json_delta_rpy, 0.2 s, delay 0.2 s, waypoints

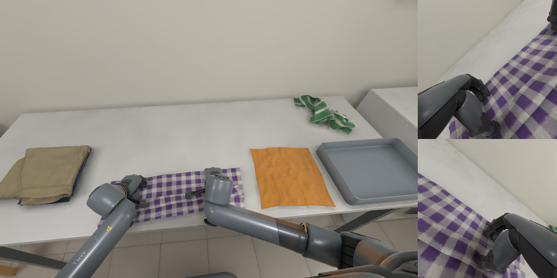R 460 -55 817, -1 1 -100, 100 -7 -1, 44, tips 17 20 123, 26 77 124, 6 82 124, -15 78 121. L 462 219 817, 0 2 -100, -100 9 0, 55, tips 17 -10 123, 27 -83 124, 6 -80 124, -15 -78 121. Base. Head -7 49. Camera 126 -9 1488, 66 -8 -75, -12 -99 0

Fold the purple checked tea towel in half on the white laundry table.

{"right": {"position": {"x": 0.5, "y": -1.0, "z": -4.1}, "rotation": {"roll": 0.0, "pitch": 0.3, "yaw": -0.1}, "grip": 0.22, "thumb": {"thumb_x": 0.2, "thumb_y": 11.6, "thumb_z": -0.1}, "index": {"index_x": -0.7, "index_y": -8.8, "index_z": 0.3}, "middle": {"middle_x": 0.0, "middle_y": -8.9, "middle_z": -0.6}, "ring": {"ring_x": 1.1, "ring_y": -8.8, "ring_z": 0.0}}, "left": {"position": {"x": 0.1, "y": 0.9, "z": -3.2}, "rotation": {"roll": 0.0, "pitch": 0.3, "yaw": 0.1}, "grip": 0.32, "thumb": {"thumb_x": 0.3, "thumb_y": -15.1, "thumb_z": -0.4}, "index": {"index_x": -0.6, "index_y": 10.4, "index_z": 0.1}, "middle": {"middle_x": 0.0, "middle_y": 7.6, "middle_z": 0.0}, "ring": {"ring_x": 1.1, "ring_y": 7.4, "ring_z": 0.0}}, "head": {"pan": -0.2, "tilt": 0.0}}
